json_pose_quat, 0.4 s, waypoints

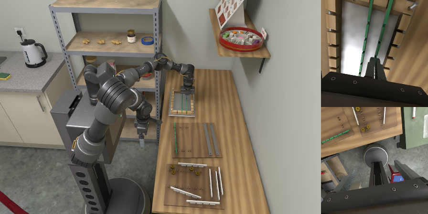R 289 -40 332, 0 0 -100, 0 -100 0, 110. L 502 639 52, 0 2 -100, 100 4 0, 4. Base. Camera 482 -855 1268, -10 75 -66, 99 12 -1
{"right": {"position": [0.289, -0.040, 0.332], "rotation": [0.000, 1.000, 0.000, 0.000], "gripper": 0.110}, "left": {"position": [0.502, 0.639, 0.052], "rotation": [0.008, -0.691, -0.723, -0.008], "gripper": 0.004}, "base": [0.000, 0.000, 0.000]}

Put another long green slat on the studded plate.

{"right": {"position": [0.289, -0.041, 0.332]}, "left": {"position": [0.502, 0.637, 0.048], "gripper": 0.000}}
